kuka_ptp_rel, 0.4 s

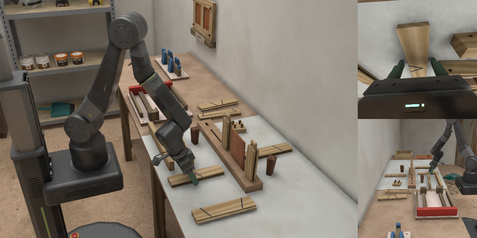R joints 33 37 107 39 21 -70, 416 -236 17, 39 1 -92, -3 100 0, 72. Torso joints 463. Base. Camera 41 -1206 864, 28 82 -50, 95 -32 -1

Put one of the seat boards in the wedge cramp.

PTP_REL {A1 -0.01, A2 -0.06, A3 -0.01, A4 -0.22, A5 0.11, A6 0.25}
GRIP(39.0)
